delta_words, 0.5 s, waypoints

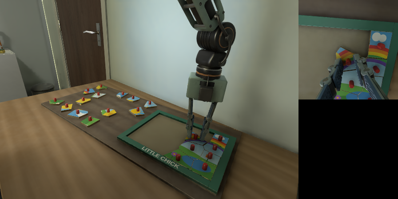R 161 293 418, 0 100 0, 96 0 -29, 26. Base. Camera 1061, 2 41 91, 100 -4 0

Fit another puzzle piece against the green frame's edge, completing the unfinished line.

R left 4 up 20 away 6 tipaway 0 open 1 B500500500
